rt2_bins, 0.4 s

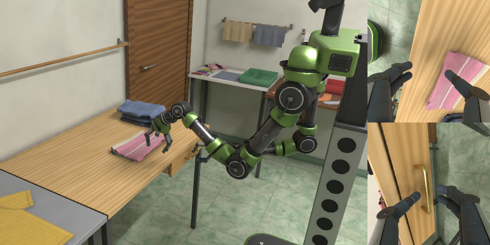R 571 -87 732, 79 0 -62, -62 -1 -79, 32, tips 0 -25 146, 12 24 147, -12 24 147. L 656 198 891, 20 0 -98, 96 22 19, 64, tips 0 41 146, 12 -40 147, -12 -40 147. Base. Camera -54 1363 1631, 40 -82 -41, -89 -46 5

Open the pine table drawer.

0 130 128 127 128 128 128 194 128 130 128 128 127 128 128 127 128 128 128 128 128 128 128 124 128 128 128 128 128 128 128 128 128 128 128 128
